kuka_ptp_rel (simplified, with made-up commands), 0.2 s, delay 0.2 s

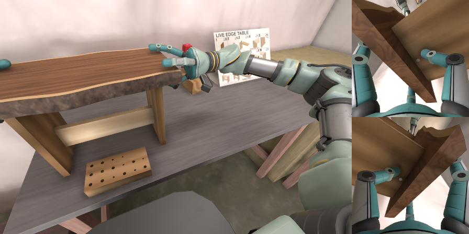R joints 101 60 -96 96 -13 62 77, 496 -141 1126, 2 100 0, 0 0 100, 116, tips 0 -32 143, 70 42 146, -74 40 145. L joints 81 61 -67 82 -34 86 78, 503 223 1125, -3 -100 3, 3 -3 -100, 115, tips 0 33 143, 69 -45 146, -72 -37 147. Torso joints 247. Base. Head -22 41. Camera 104 -32 1292, 70 -29 -65, -38 -93 0

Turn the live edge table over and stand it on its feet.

R: PTP_REL {A1 0.24, A2 2.25, A3 0.06, A4 0.06, A5 -1.23, A6 2.61, A7 -0.33}
R: GRIP(142.1)
R: SET_thumb({thumb_x 0.0, thumb_y 1.7, thumb_z 0.3})
L: PTP_REL {A1 -0.31, A2 1.67, A3 0.39, A4 -0.67, A5 -0.43, A6 2.83, A7 -1.53}
L: GRIP(142.1)
L: SET_thumb({thumb_x 0.0, thumb_y 1.5, thumb_z -0.8})
